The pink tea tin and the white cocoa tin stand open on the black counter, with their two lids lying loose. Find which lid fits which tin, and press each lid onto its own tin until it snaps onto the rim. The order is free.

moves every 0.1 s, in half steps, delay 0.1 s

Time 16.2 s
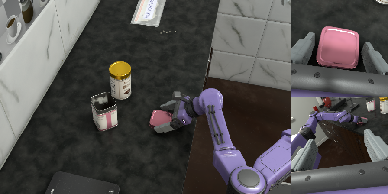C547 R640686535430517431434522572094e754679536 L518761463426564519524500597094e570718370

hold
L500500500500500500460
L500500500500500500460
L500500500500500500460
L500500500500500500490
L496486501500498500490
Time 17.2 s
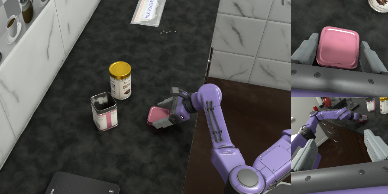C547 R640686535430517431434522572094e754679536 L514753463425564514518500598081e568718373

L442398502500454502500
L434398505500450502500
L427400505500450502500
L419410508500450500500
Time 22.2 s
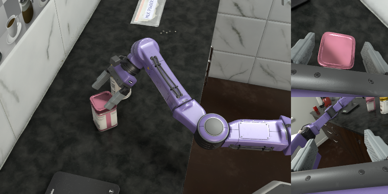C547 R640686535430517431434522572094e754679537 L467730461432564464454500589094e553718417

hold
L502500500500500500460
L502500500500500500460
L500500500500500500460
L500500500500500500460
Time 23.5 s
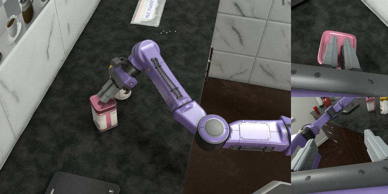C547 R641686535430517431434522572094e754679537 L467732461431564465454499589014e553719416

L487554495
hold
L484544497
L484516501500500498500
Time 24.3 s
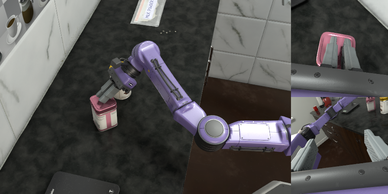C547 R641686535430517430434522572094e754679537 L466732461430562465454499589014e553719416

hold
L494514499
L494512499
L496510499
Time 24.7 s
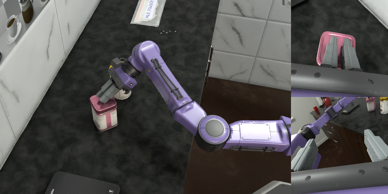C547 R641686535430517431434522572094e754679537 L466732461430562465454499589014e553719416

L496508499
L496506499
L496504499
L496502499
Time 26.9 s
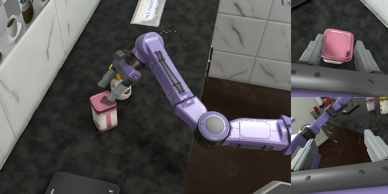C547 R640686535430517430434522572094e754679537 L474723465433566465454500589092e553715417

L572442537501500496500
L561454531501500496500
L548466524
L531480517
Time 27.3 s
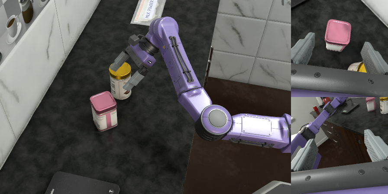C547 R640686535430517430434522572094e754679537 L484715470434567466454500589094e554709419

hold
hold
hold
hold
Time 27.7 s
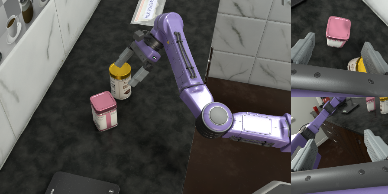C547 R640686535430517431434522572094e754679537 L486714471435567466454500589094e554708419

hold
hold
hold
hold
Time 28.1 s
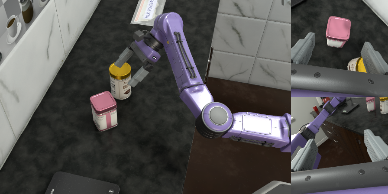C547 R640686535430517431434522572094e754679537 L486714471435567466454500589094e554708419

hold
hold
hold
hold
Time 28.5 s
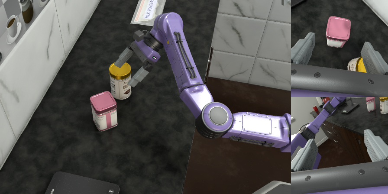C547 R640686535430517431434522572094e754679537 L486714471435567466454500589094e554708419

done
